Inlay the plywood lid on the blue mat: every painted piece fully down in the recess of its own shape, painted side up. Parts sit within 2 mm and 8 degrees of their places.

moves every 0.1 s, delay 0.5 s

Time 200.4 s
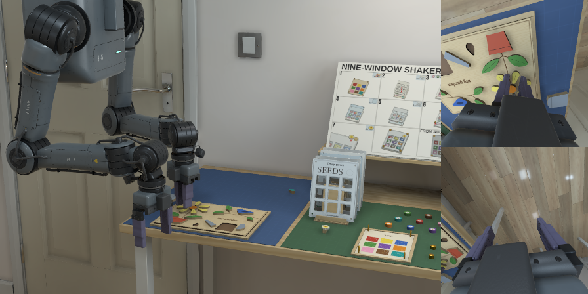C515 R461669644500600500445500416094e377622678 L477675722500600500427500568022e420625791

L558499532501468499500
L558499532501468499500
L558500533500467499500
L558500533500467499500
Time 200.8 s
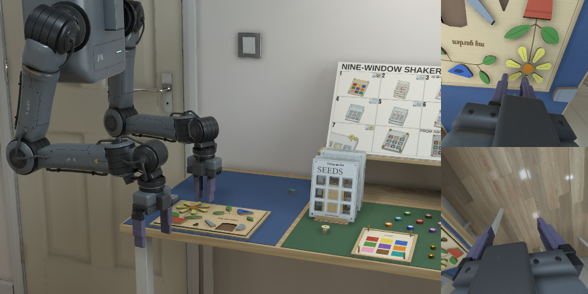C515 R461669644500600500445500416094e377622678 L497674733500600500406500535029e424626786

L558500533501468500500
L557499532501468500500
L554499530500470499500
L549501527500473499500
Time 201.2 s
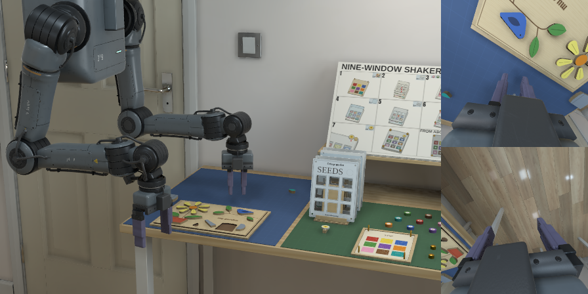C515 R461669644500600500445500416094e377622678 L519673746500600500400500493029e435625783

L540502523501478499500
L531501518501483499500
L521501512501488499500
L512502507500493500500
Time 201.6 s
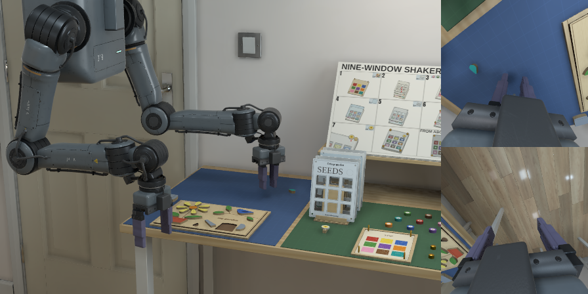C515 R461669644500600500445500416094e377622678 L547673762499600499419499442029e458620781

L506503503500497500500
L501504501
L500503500
hold
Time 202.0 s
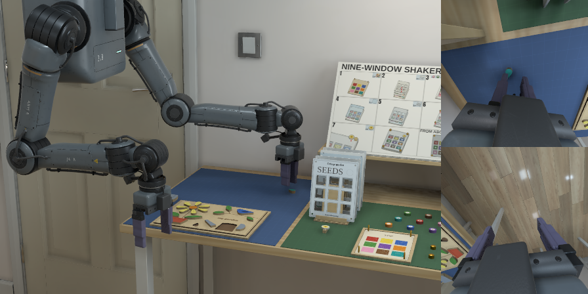C515 R461669644500600500445500416094e377622678 L560674770500600500436500423029e469615781

hold
L500505499
L500511500
L500512500
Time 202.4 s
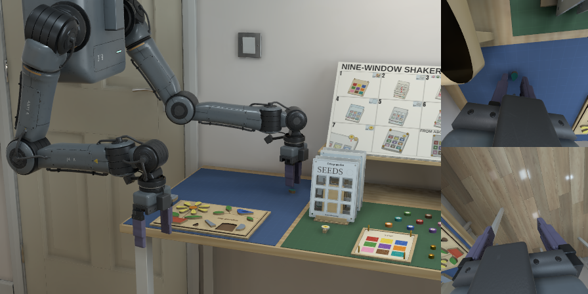C515 R461669644500600500445500416094e377622678 L562676771500600500440500420029e473613780

L500510500
L500506500
L500503500500500500471
hold
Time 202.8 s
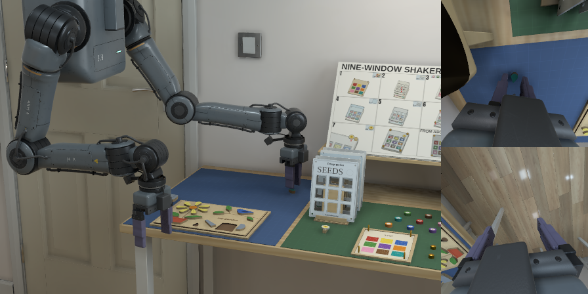C515 R461669644500600500445500416094e377622678 L562677771500600500440500420029e473613780

hold
hold
hold
hold
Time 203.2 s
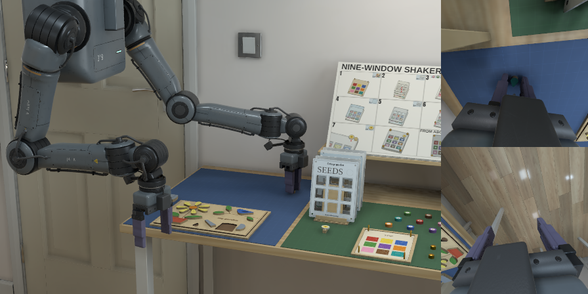C515 R461669644500600500445500416094e377622678 L562681771500600500440500420029e473612780

L500499500
L500491500
L499483499
L496485497500502500500
L492490493500504500500
L484493485500507500500
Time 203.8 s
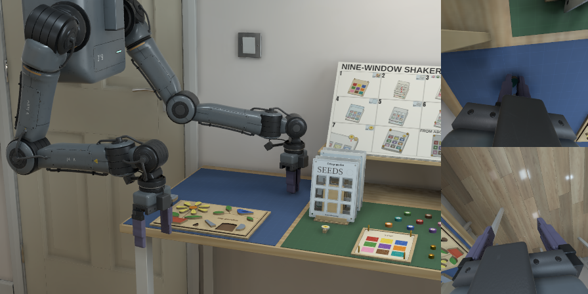C515 R461669644500600500445500416094e377622678 L562681771500600500440500420014e473612780

L477494477500511500500
L468495469500515500500
L461496462500519500500
L454498457500522501500
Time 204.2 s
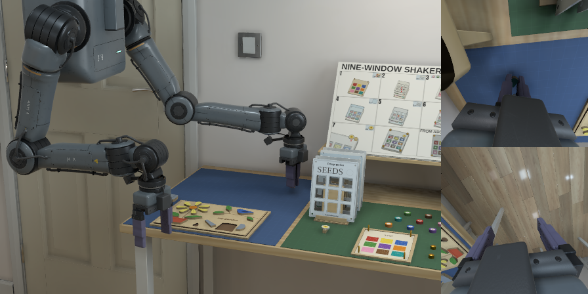C515 R461669644500600500445500416094e377622678 L561676770500600500439500421014e472613780

L451499454500524501500
L450500452500524501500
L450501452500524501500
L451501452499524500500
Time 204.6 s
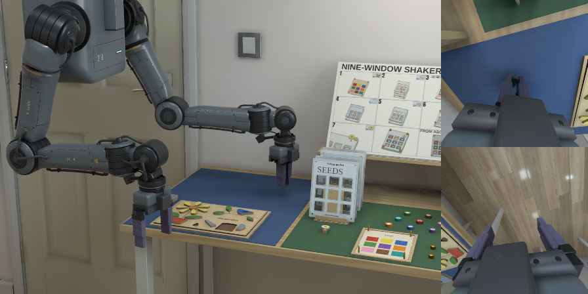C515 R461669644500600500445500416094e377622678 L552673760501600500427501432014e463618780

L451500452499524500500
L450500452500524501500
L451501453500524501500
L454502455499522500500
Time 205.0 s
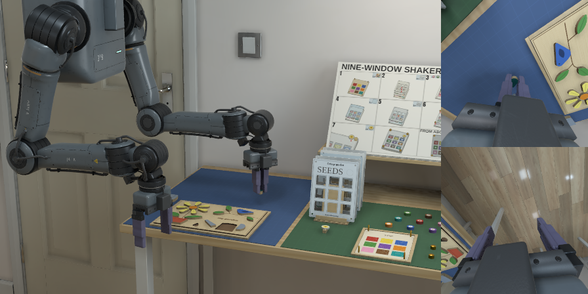C515 R461669644500600500445500416094e377622678 L528672738500600501406500466014e446623778

L458504460500520500500
L465506467500517501500
L474506474499513501500
L483507483499508500500
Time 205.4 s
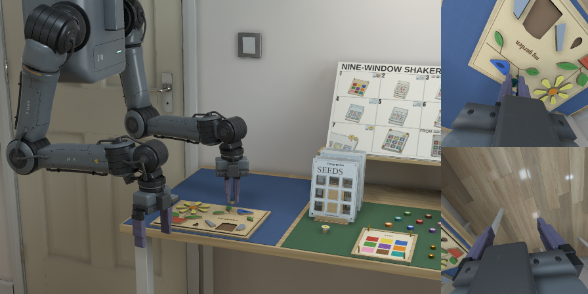C515 R461669644500600500445500416094e377622678 L509672719500600501400500497014e440624777

L490507490500505500500
L496506496
L499504498
L500503500
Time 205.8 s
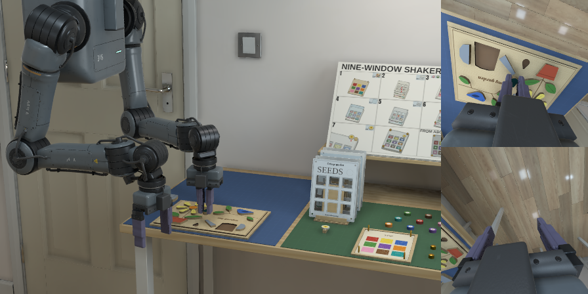C515 R461669644500600500445500416094e377622678 L491674701500600501404500528014e437624774

hold
hold
hold
L500501501
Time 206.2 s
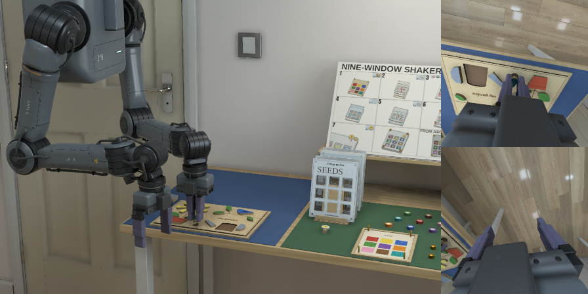C515 R461669644500600500445500416094e377622678 L485676696500600500407500536014e437624772

L499503501
L499505500
L500505500
L501504500
L501504500
hold
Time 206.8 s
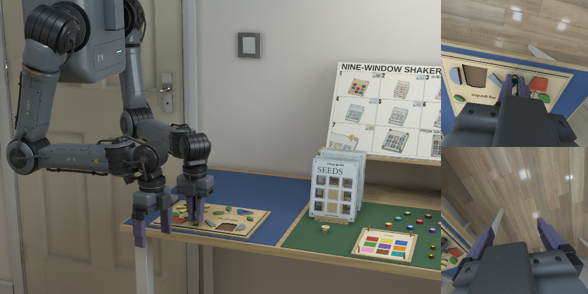C515 R461669644500600500445500416094e377622678 L485677696500600500407500536014e437624772

hold
L500501500500500500510
L500501500500500500507
hold
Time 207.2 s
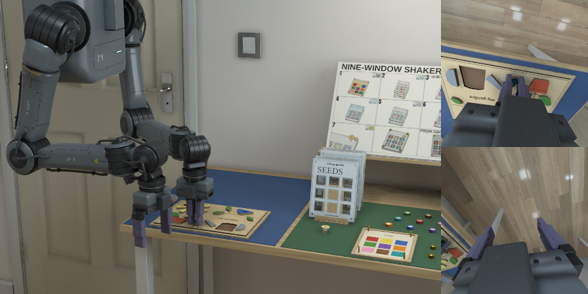C515 R461669644500600500445500416094e377622678 L485680696500600500407500536014e437624772

hold
L500499500
L500492500
L500485500500500500508
L500485500
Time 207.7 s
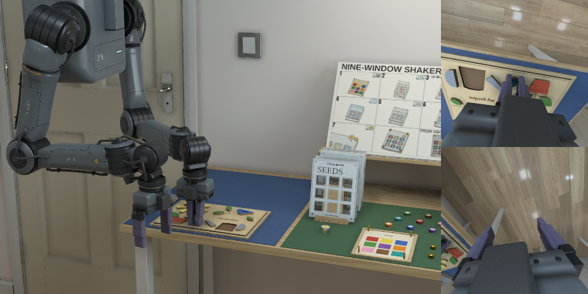C515 R461669644500600500445500416094e377622678 L485680696500600500407500536024e437624772

L499489500
L499494500
L500498500
hold
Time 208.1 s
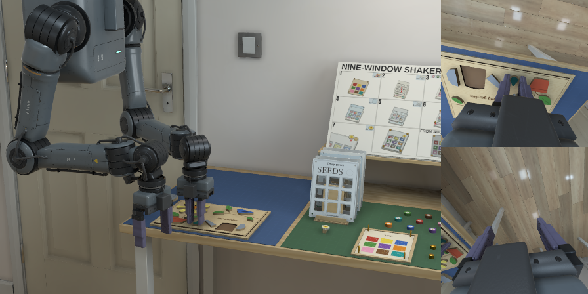C515 R461669644500600500445500416094e377622678 L485678696500600500407500536021e437624772

hold
hold
hold
B498502495
